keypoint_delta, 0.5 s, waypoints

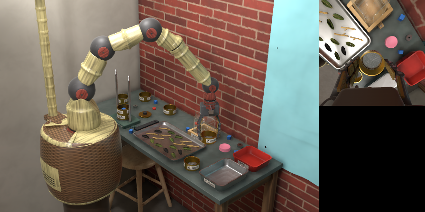R 250 1158 1983, 1 100 0, 100 -1 3, 79. Base. Camera 2046, 0 45 89, 100 0 0

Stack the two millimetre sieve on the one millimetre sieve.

R371413609510500500487502500 B500500500
